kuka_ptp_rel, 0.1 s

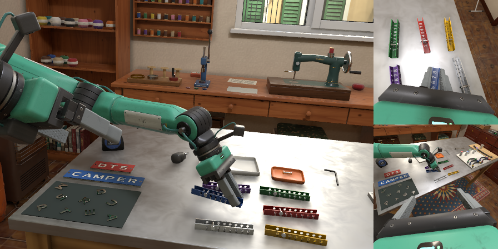R joints 46 73 -23 118 -84 63 -25, 571 -330 284, 58 57 -59, 80 -55 26, 109. L joints 69 -6 -55 40 -138 58 11, 861 -83 38, 53 -28 -80, -47 -88 0, 20. Torso joints 577. Camera 699 -801 469, 4 94 -33, 100 -3 5

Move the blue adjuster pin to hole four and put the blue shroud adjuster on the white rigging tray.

R: PTP_REL {A1 1.82, A2 -3.18, A3 -1.80, A4 0.20, A5 -2.49, A6 1.06, A7 2.83}
R: GRIP(84.8)
L: PTP_REL {A1 0.03, A2 1.84, A3 0.89, A4 3.91, A5 1.03, A6 2.16, A7 1.60}
L: GRIP(0.0)
